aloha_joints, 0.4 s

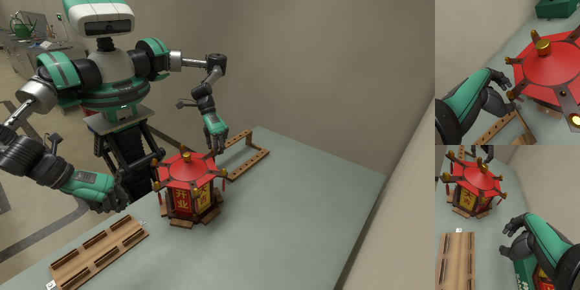R joints 58 56 -38 78 93 -81 -43, 543 -322 237, -1 2 -100, 56 83 1, 28, tips 15 25 124, 24 68 125, 6 68 125, -10 40 66, -21 40 60. L joints 83 49 -88 112 52 -62 57, 512 95 189, 3 -5 -100, -97 26 -4, 36, tips 14 -22 124, 24 -73 125, 6 -73 125, -10 -42 60, -22 -40 54. Torso joints 351. Base. Camera 1020 -428 689, -57 61 -55, 74 68 -1
[1.455, 0.856, -1.533, 1.947, 0.916, -1.074, 0.992, 0.38, 0.014, -0.022, 0.124, 0.024, -0.073, 0.125, 0.006, -0.073, 0.125, -0.010, -0.042, 0.060, -0.022, -0.040, 0.054, 1.017, 0.970, -0.664, 1.368, 1.623, -1.412, -0.747, 0.29, 0.015, 0.025, 0.124, 0.024, 0.068, 0.125, 0.006, 0.068, 0.125, -0.010, 0.040, 0.066, -0.021, 0.040, 0.060, 0.351, 0.000, 0.000, 0.000]

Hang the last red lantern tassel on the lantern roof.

[1.485, 0.856, -1.551, 1.950, 0.933, -1.074, 0.999, 0.41, 0.014, -0.020, 0.124, 0.023, -0.075, 0.125, 0.006, -0.074, 0.125, -0.010, -0.041, 0.064, -0.022, -0.040, 0.058, 1.016, 0.970, -0.664, 1.368, 1.624, -1.412, -0.747, 0.30, 0.015, 0.025, 0.124, 0.024, 0.068, 0.125, 0.006, 0.068, 0.125, -0.010, 0.040, 0.066, -0.021, 0.040, 0.060, 0.351, 0.000, 0.000, 0.000]
